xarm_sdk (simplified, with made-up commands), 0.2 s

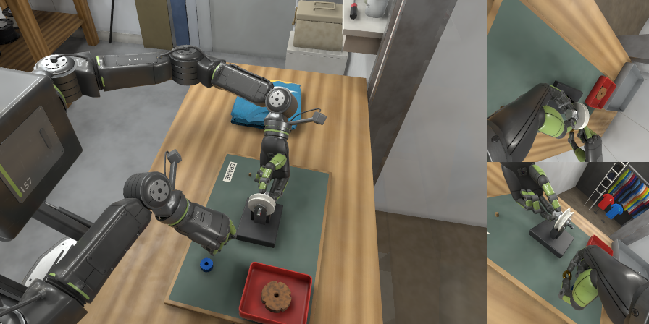R 504 -21 45, -4 8 -100, 99 13 -3, 7, tips 18 31 106, 18 62 108, 6 44 66, -10 42 58, -22 41 53. L 594 95 95, -22 -97 -6, -34 2 94, 15, tips 15 -33 123, 23 -62 125, 6 -62 125, -10 -43 56, -22 -42 51. Base. Camera 664 -398 742, -16 65 -74, 97 25 1
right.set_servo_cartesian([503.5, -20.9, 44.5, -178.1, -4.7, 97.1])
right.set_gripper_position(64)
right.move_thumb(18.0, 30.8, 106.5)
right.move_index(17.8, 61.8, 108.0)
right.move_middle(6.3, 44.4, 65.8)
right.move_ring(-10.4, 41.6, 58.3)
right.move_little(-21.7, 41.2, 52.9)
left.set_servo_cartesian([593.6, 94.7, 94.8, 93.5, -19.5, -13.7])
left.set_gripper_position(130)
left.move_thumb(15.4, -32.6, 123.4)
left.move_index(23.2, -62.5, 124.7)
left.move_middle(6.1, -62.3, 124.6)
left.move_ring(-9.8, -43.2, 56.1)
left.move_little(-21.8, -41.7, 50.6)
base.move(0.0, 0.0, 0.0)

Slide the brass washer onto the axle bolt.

right.set_servo_cartesian([529.0, -13.9, 58.9, -172.0, -14.1, 89.9])
right.set_gripper_position(32)
right.move_thumb(18.1, 32.8, 105.2)
right.move_index(19.0, 57.4, 106.3)
right.move_middle(6.3, 44.4, 65.7)
right.move_ring(-10.6, 41.9, 58.1)
right.move_little(-21.2, 41.2, 52.8)
left.set_servo_cartesian([593.9, 94.7, 95.1, 93.4, -19.5, -13.7])
left.set_gripper_position(0)
left.move_thumb(16.9, -48.6, 117.6)
left.move_index(21.6, -53.3, 121.7)
left.move_middle(5.9, -53.7, 121.1)
left.move_ring(-10.0, -43.0, 56.0)
left.move_little(-21.3, -41.3, 50.8)
